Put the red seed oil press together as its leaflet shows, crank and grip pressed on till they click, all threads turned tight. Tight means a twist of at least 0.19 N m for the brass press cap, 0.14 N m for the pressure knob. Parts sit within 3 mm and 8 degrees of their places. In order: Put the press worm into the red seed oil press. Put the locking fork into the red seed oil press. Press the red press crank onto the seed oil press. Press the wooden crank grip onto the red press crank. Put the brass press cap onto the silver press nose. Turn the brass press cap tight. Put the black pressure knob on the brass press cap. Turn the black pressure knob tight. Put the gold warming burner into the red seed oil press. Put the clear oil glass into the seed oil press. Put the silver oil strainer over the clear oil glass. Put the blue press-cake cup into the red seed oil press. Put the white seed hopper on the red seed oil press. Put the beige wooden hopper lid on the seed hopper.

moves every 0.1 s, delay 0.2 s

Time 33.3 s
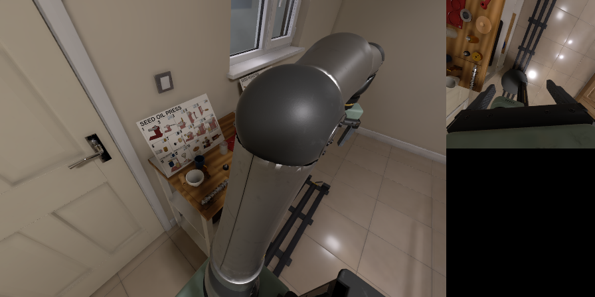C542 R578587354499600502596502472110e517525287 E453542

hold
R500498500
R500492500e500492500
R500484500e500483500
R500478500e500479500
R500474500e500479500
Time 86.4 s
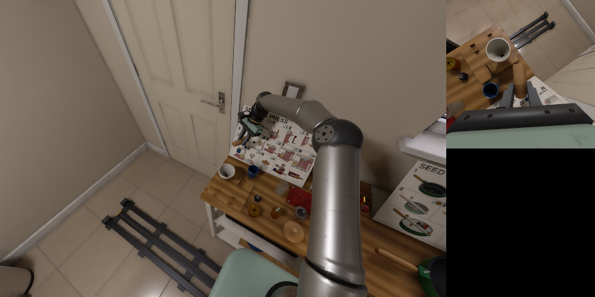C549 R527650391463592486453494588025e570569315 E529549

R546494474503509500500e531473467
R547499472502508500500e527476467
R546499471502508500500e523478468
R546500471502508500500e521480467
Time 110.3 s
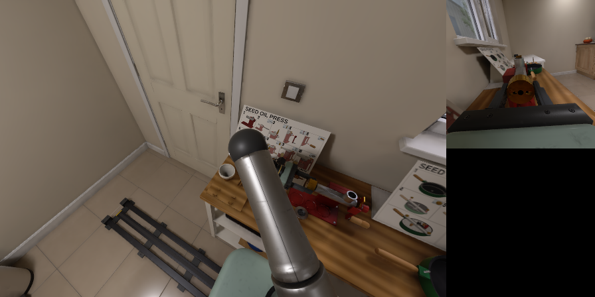C549 R594656333587500450452526416052e514582319 E529549

R500500501547500472500
R500500501548500472500
R500500501547500472500e472521492
R499500501547500472500
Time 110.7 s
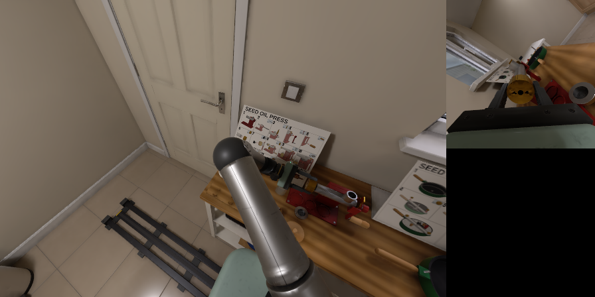C549 R594656333587500450477589460052e504589316 E529549

R499500501547500472500
R499500501547500472500
R499500501547500472500
R499500501547500472500
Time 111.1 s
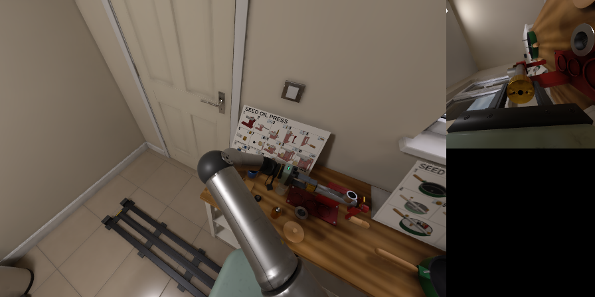C549 R594656333587500450517594530052e494599313 E529549

R499500501543499474500
R499500501527500483500
hold
R499501501501500498500
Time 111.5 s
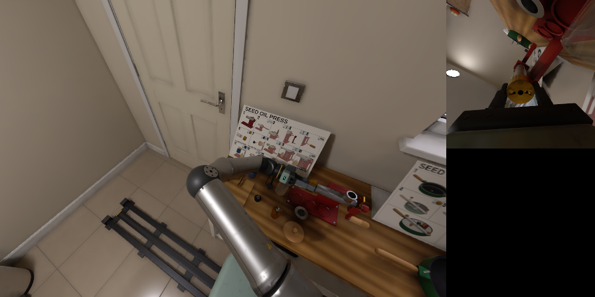C549 R594656333587500450543551574052e487609309 E529549

hold
R499501501500500500512
hold
hold
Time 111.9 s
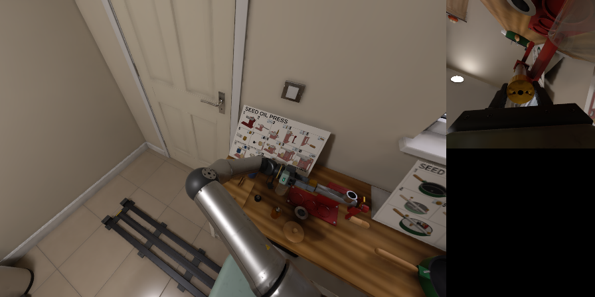C549 R594656333587500450543550575053e486610309 E529549

hold
R500500500496500502500
R500500500479500512500
R500500500460500523500
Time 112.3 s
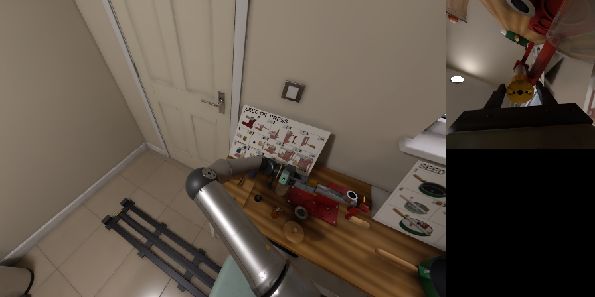C549 R594657333587500450542552574064e486610309 E529549

R500500500452500528500
R500500500450500529500
R500500500450500529500
R501500500450500529500e523478508
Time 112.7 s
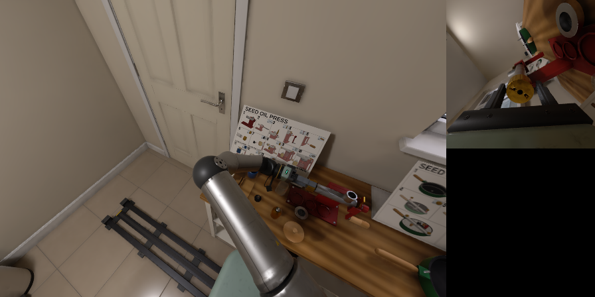C549 R594657333587500450511597520064e495597313 E529549

R500500500450500529500
R500500499450501528500
R500500500450501528500
R500500500451500529500
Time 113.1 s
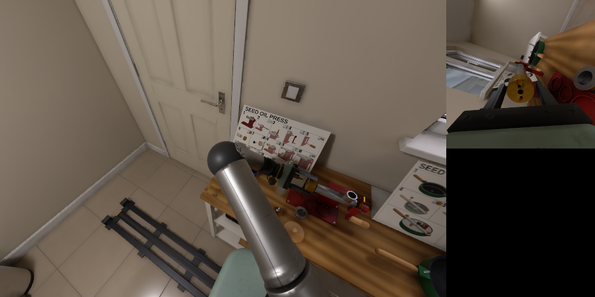C549 R594657333587500450470579447064e506587317 E529549

R500500500451500529500
R501500500450500529500
R501500500450500529500
R500500499450500529500
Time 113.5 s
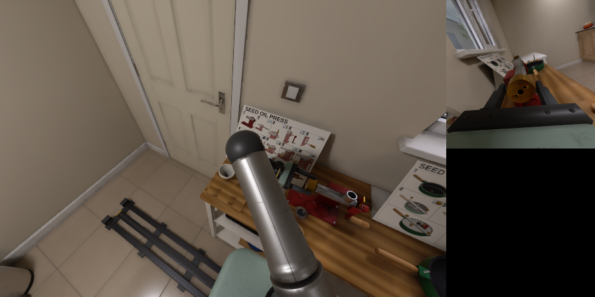C549 R594657333587500450450504413064e518581319 E529549

R500500500450501529500e520494503
R500500500450501529500
R500500500450500529500
R500500500450500529500
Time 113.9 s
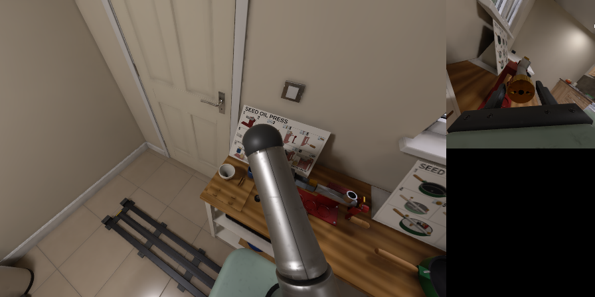C549 R594657333586500449466425443064e528578321 E529549

R500500500451500529500
R500500500451500529500
R501500500450500529500
R501501500453500527482
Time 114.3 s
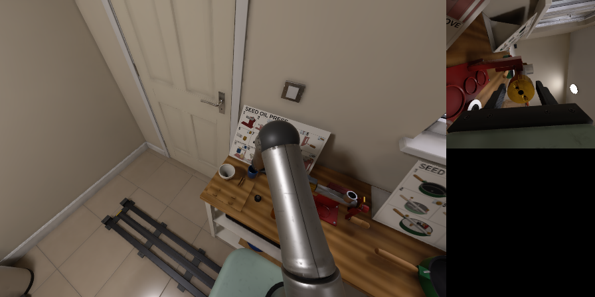C549 R594656333587499450508401514064e537576322 E529549

R500500500471500517500
hold
hold
R500500500503500498500
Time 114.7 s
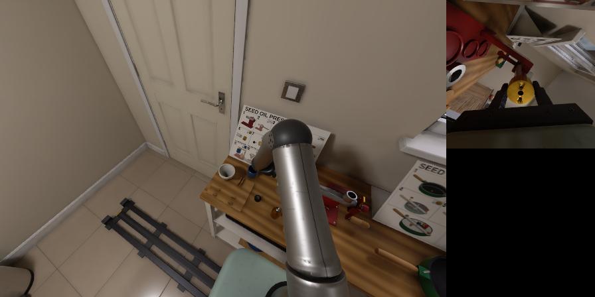C549 R594657333587499450531422555051e542576322 E529549

R500500500521500488493
R500500500541500476504
R500500500549500472500e478503499
R499500499549500471500
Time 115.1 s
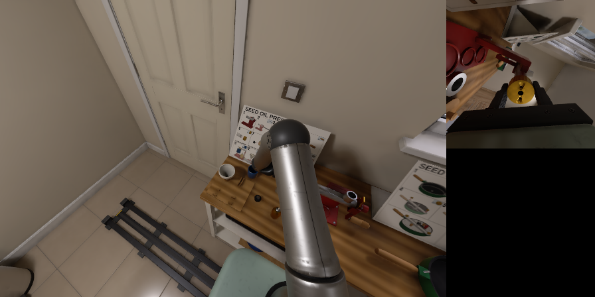C549 R594657333587499450515405527051e539576322 E529549

R499500499550500471500
R499501499550500471500
R500501499550500471500
R500501499550500471500
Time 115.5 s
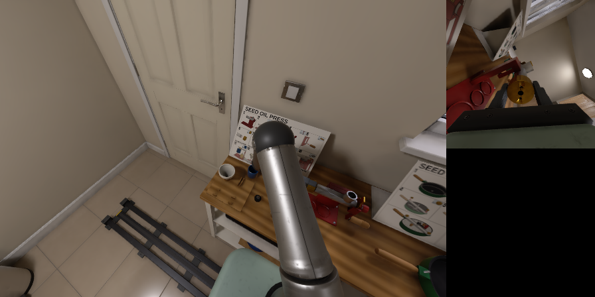C549 R594656333587500450473416453051e529577321 E529549

R500502500549500471500
R500502500550500471500e474511497
R500502500550500471500
R500502500550500471500
